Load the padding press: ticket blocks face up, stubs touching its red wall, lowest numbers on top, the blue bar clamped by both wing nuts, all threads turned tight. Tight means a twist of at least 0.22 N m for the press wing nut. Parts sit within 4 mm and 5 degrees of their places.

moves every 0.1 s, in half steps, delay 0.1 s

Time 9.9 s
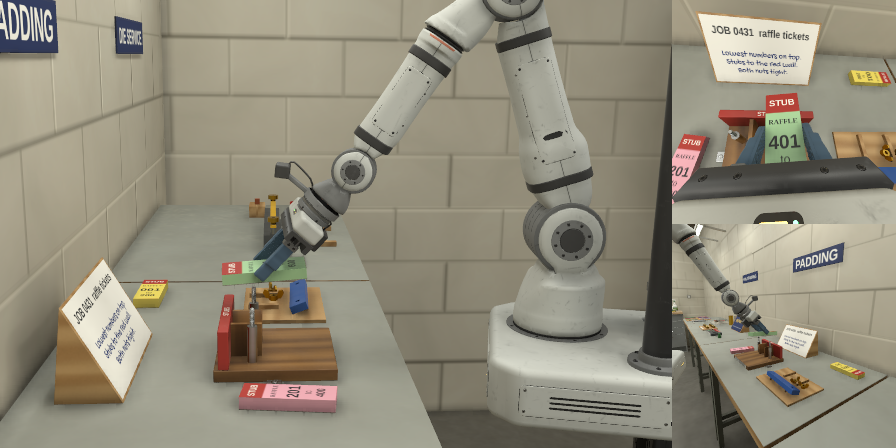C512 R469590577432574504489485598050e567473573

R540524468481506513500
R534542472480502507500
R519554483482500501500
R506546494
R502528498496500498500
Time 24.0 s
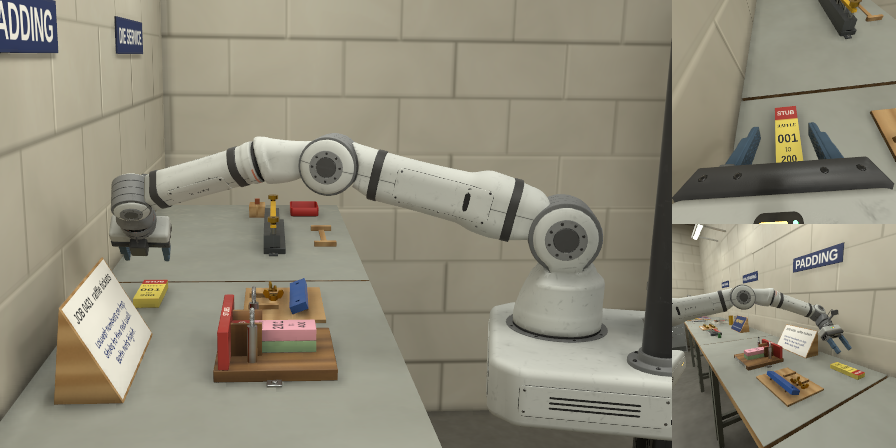C512 R406606651495566575600501506068e499544590

R500534504
R500512502
R500504500
hold
hold
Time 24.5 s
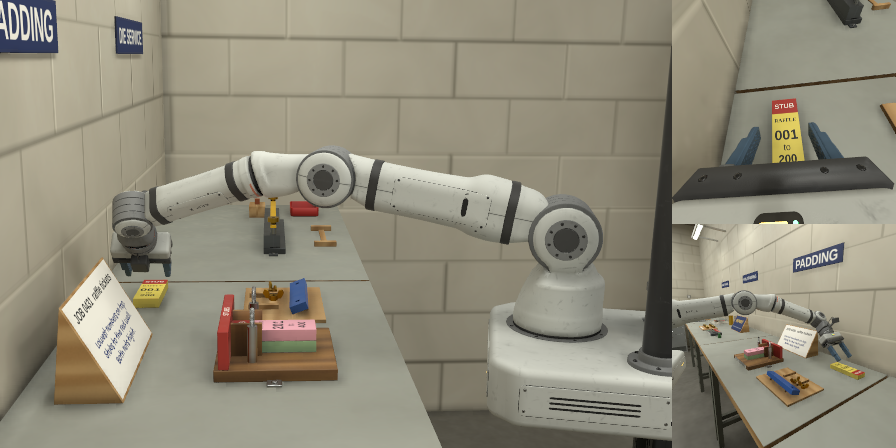C512 R406613652495567574600500507068e498550591

hold
hold
R502508504
R503520512
R503540522500500498500
R500552528
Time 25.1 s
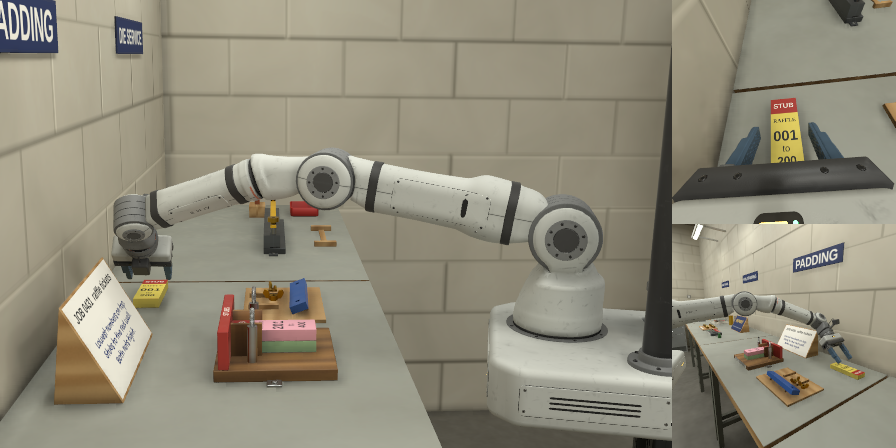C512 R407615653495567574600500507068e498551592

R499548522
R499528514500500500460
R500512508500500502460
R500506504500500500460
R500502502500500500460
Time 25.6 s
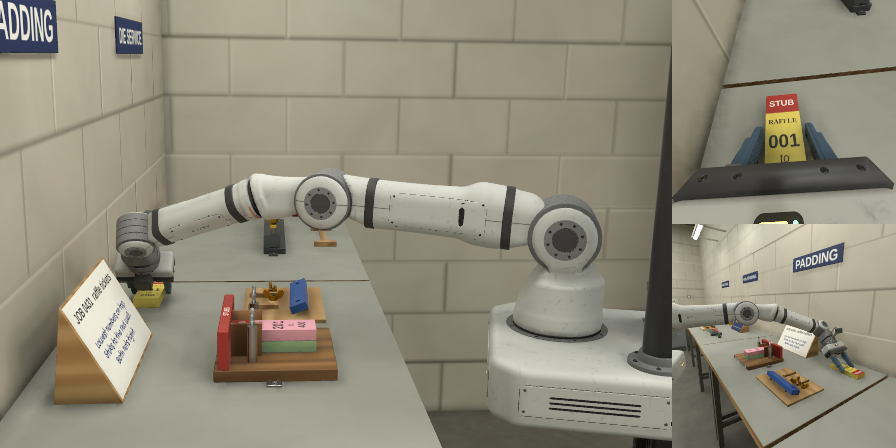C512 R406624658495567574600500506054e497560594

R500500500500500500460
R502500500500500500490
R502500500500500500490
R500500500500500500490
hold
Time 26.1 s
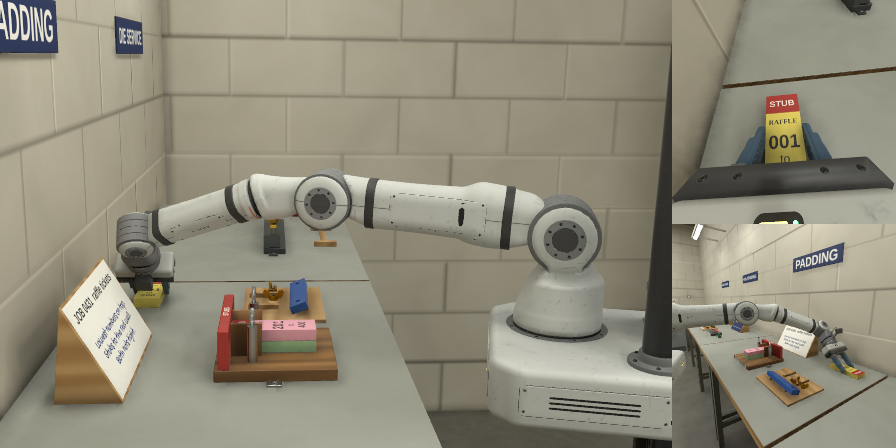C512 R407624658495567574600500507050e497560594

hold
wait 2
R502490500
R502474498
R504438496500498500500
R509412489500496500500
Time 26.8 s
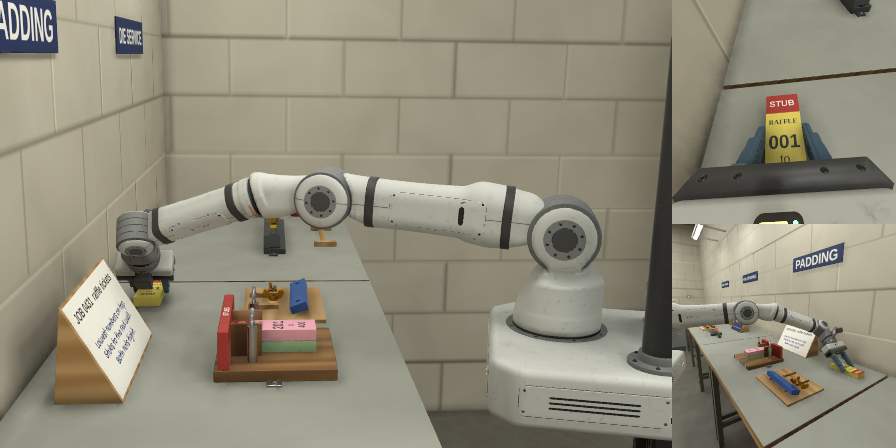C512 R406622658495567574600500507050e497559594

R521408475500488500500
R534424460500480500500
R545442445500474500500
R556460433500468500500
R566474420500462500500
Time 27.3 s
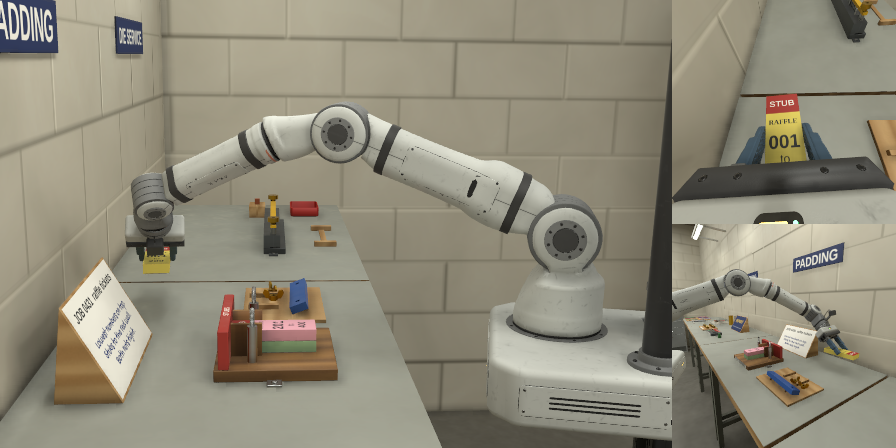C512 R412603650485567573598500520050e505527590

R577478408500456498500
R584478397500452498500
R588478391500450498500
R590478391500448498500
R590476391500448498500
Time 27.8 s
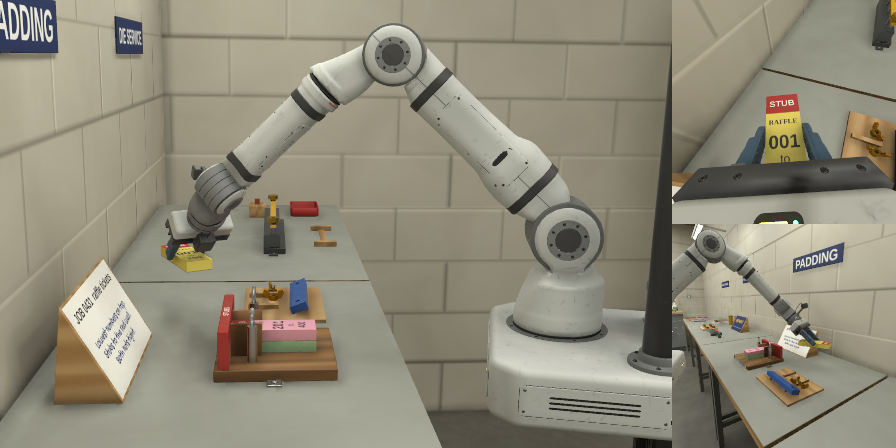C512 R431596627458566562583500556050e527496581

R590476391500448498500
R588476389500450498500
R588478391500448498500
R588476391500448500500
R590476391500448500500
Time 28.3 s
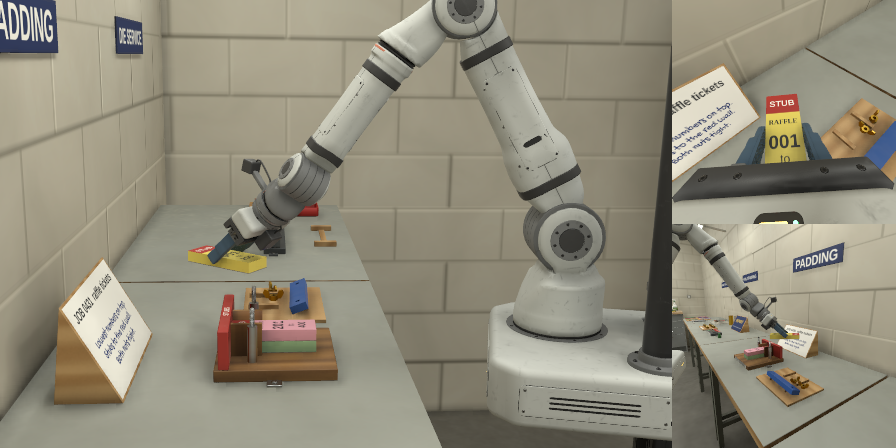C512 R453589599436567537550500587050e552479574

R582482395500448500500
R573494406500448500500
R550520433500454500500
R530546456500460500500
R511566475500470500500
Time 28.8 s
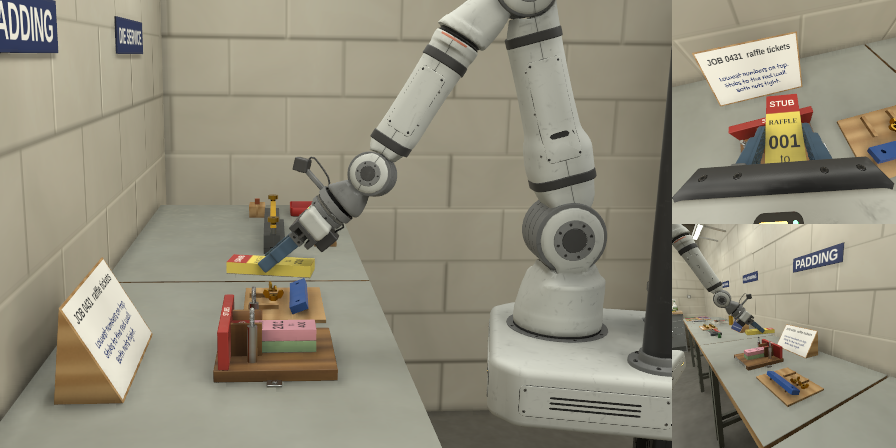C512 R473587574426567506508500600050e572472572

R501570488500482500500
R500552496500492500500
R500530500
R500510500
R500502500
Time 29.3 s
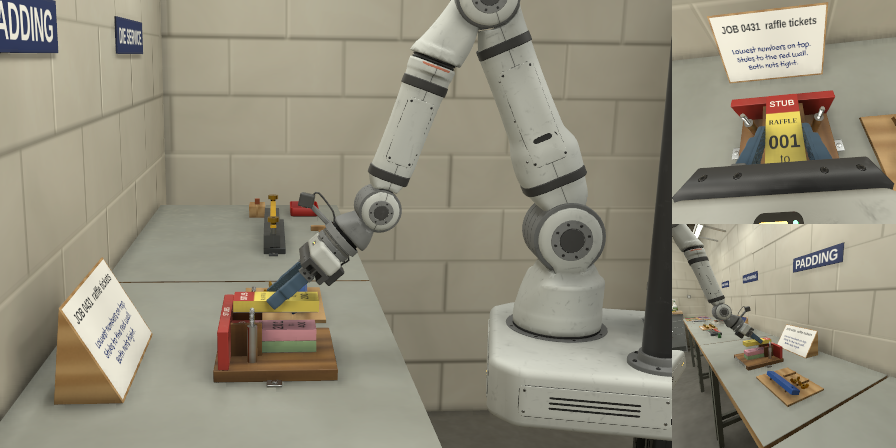C512 R475601571426567494493500600050e558476573

hold
hold
R500500500
R500504500
R498514498
R498522498
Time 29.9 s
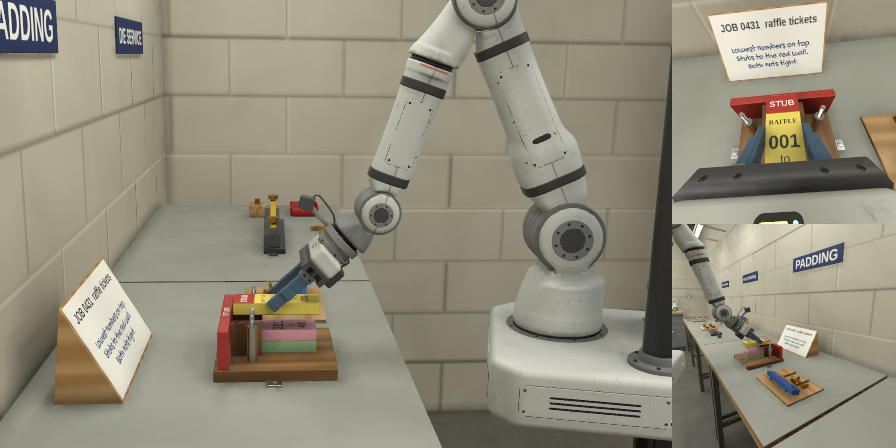C512 R475602571426567495493500600050e556477573

R496528498
R496526500
R494518500
R492510500
hold
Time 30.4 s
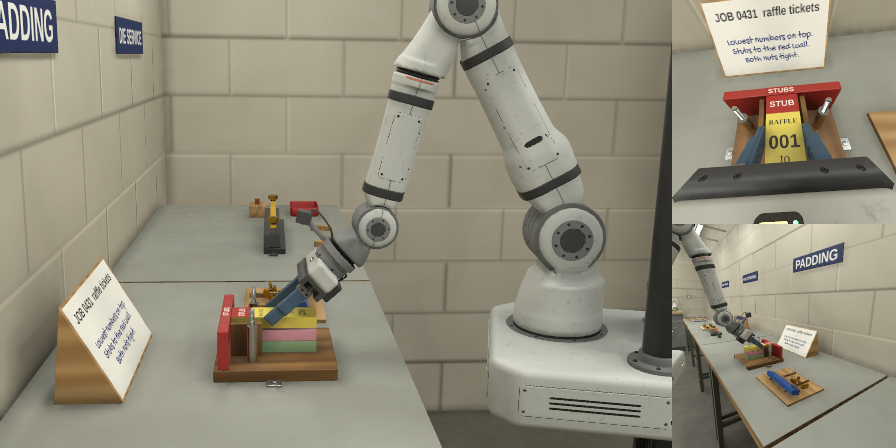C512 R474608571426567495493500600050e549480573

hold
hold
R494500500500500502514
R496500500
hold
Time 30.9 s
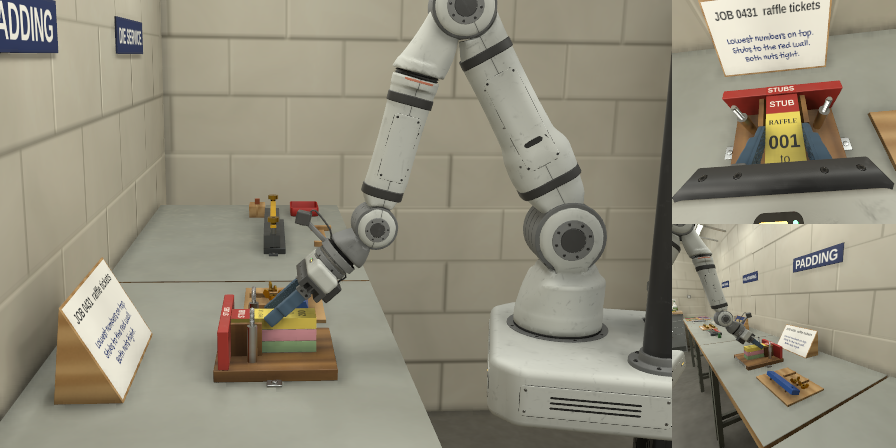C512 R474608571426567494492501600051e549480573

hold
R502492500
R502478500
R506450502502498506500
R506424508505498510481
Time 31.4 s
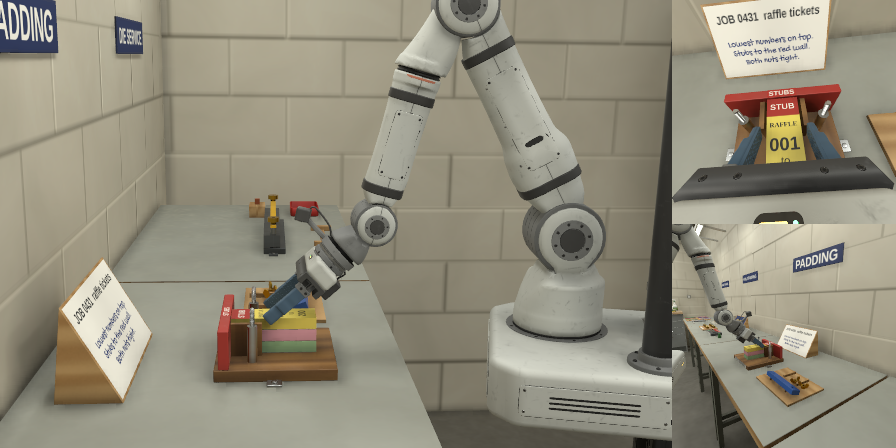C512 R473605571426567494492500600064e550479573

R495412522517494511500
R476416539528488506500
R452444567546480493500
R439474592557472479500
R438508608562466464500
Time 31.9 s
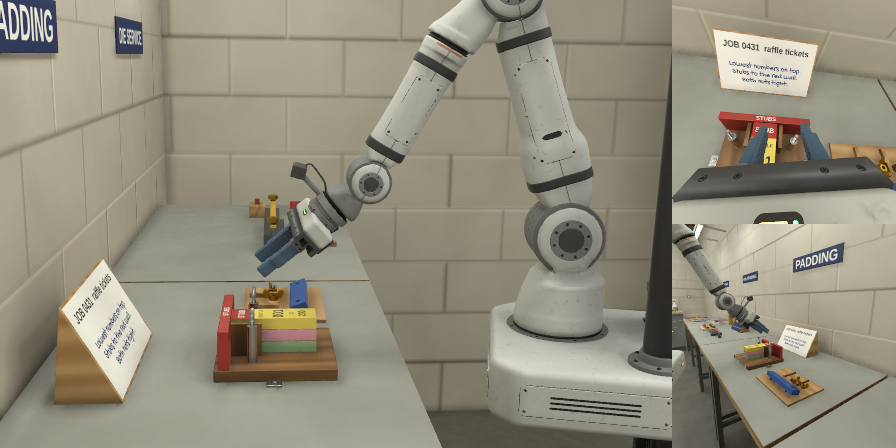C512 R468587581424566501481476595045e567473575

R448528615560464455500
R469532594544470459500
R488524567526478468500
R499516548515482475500
R498514544513482477500
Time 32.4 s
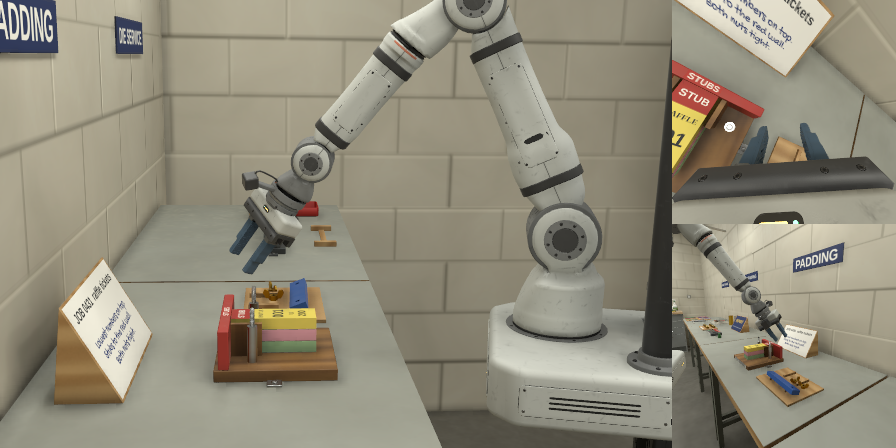C512 R459593603447584513447455572045e556477581

R497518546517482475500
R501522558518476467500
R515532585519464451500
R532540604516452435500
R548544609508444427500
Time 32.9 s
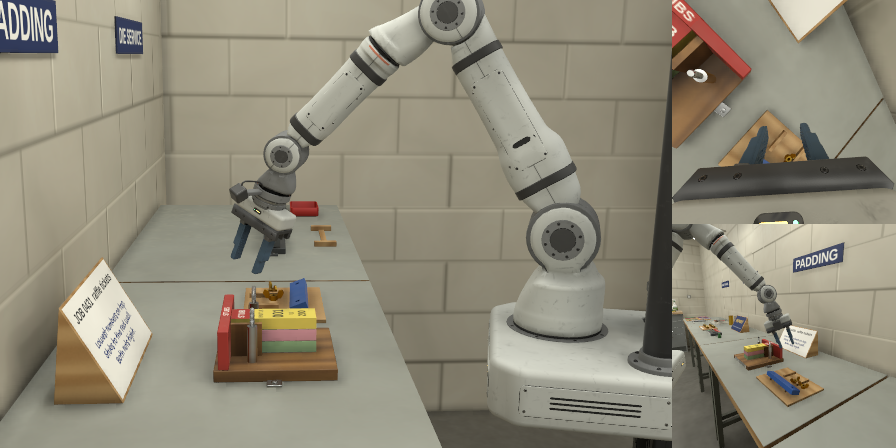C512 R460599619472595515419468550045e547482587

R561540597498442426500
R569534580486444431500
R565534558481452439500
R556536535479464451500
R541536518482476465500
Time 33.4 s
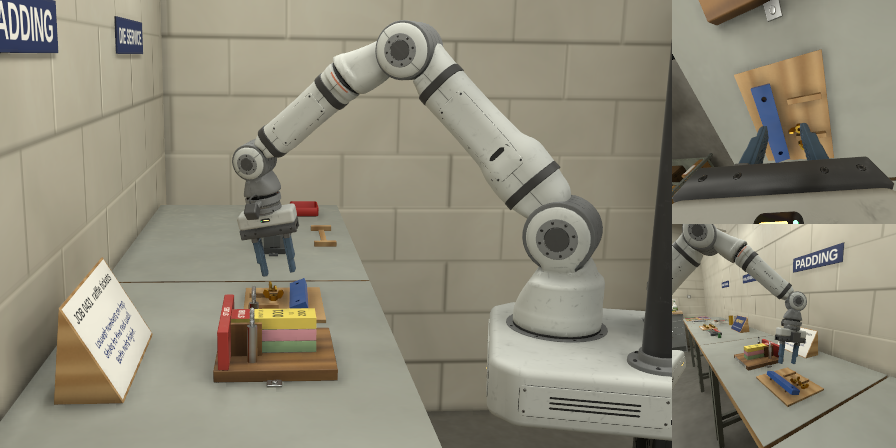C512 R476609640525597506403524505045e532497602

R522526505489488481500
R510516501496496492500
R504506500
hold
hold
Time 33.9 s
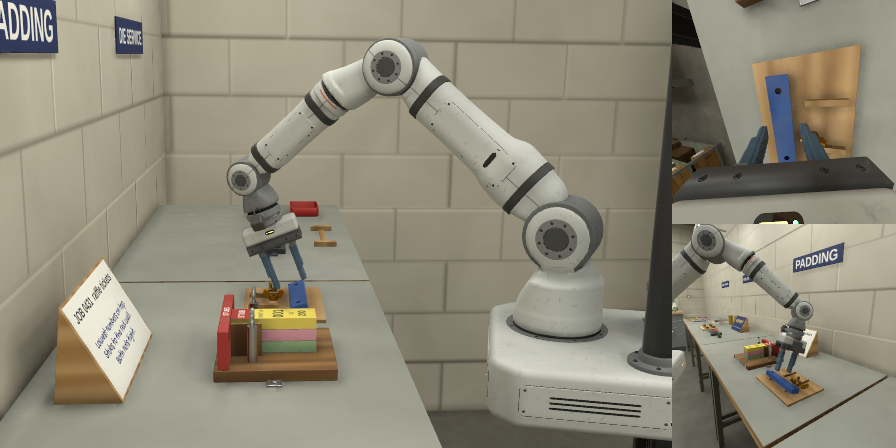C512 R480614641536593502407536495045e527504606

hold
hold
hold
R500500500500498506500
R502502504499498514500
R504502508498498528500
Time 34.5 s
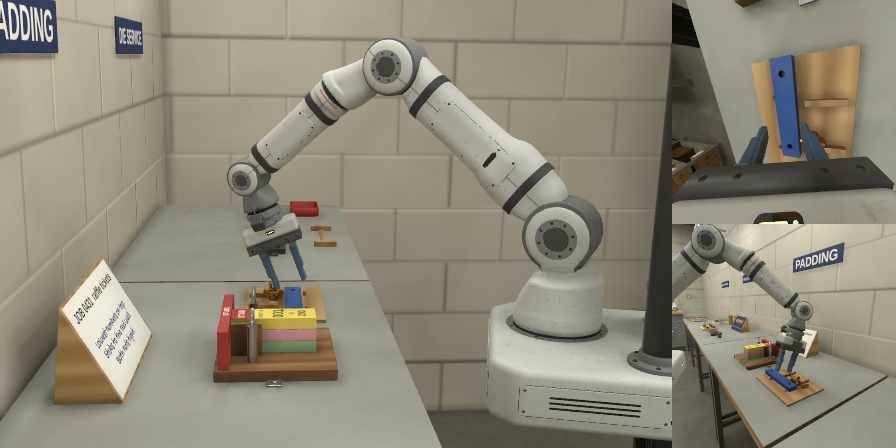C512 R480614641535594502406535495045e527503606

R505502512496498538500
R505500510498498534500
R502498506499498522500
R500500502501498510500
hold
